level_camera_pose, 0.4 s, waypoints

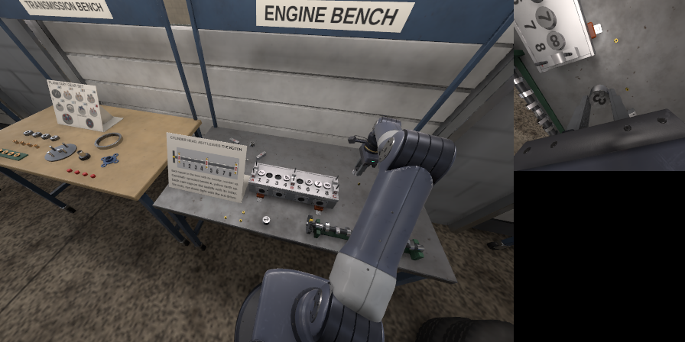R 468 585 527, 0 100 0, 25 0 97, 34. Base. Head 14 48. Camera 777, 0 75 66, 100 0 0
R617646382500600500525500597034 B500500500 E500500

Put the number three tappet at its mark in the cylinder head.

R581639385500600500525500597000
